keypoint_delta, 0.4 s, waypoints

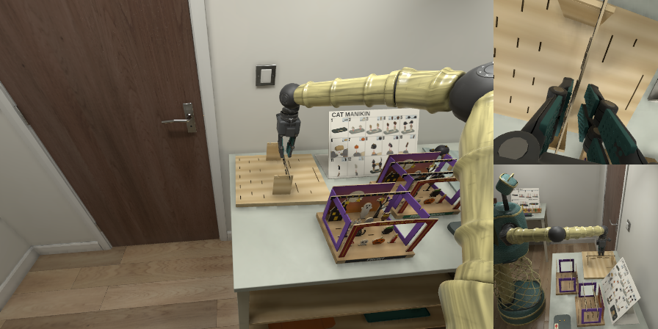R 159 515 753, 1 100 -1, 100 0 5, 19. Base. Camera 672, 0 62 79, 100 0 0

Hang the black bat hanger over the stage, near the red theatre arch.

R500533499499499501499499501 B500500500
